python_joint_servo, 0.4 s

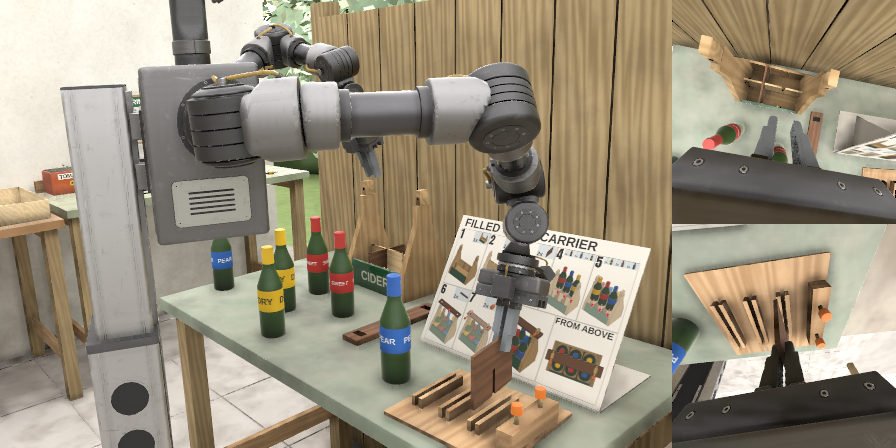R joints 94 18 -129 81 -72 20 119, 497 -277 133, -32 -19 -93, 51 -86 0, 5. L joints 124 48 -122 126 -74 -7 4, 504 353 343, 36 12 -93, 33 -94 0, 20. Torso joints 774. Camera -41 -1139 592, 27 93 -23, 96 -29 -5
right.servo_j([1.635, 0.316, -2.253, 1.417, -1.253, 0.355, 2.079])
right.gripper.move(0.005)
left.servo_j([2.166, 0.833, -2.121, 2.201, -1.289, -0.123, 0.065])
left.gripper.move(0.020)
torso.move(0.774)

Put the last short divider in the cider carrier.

right.servo_j([1.741, 0.236, -2.255, 1.567, -1.285, 0.328, 1.963])
right.gripper.move(0.000)
left.servo_j([2.167, 0.833, -2.121, 2.201, -1.290, -0.122, 0.064])
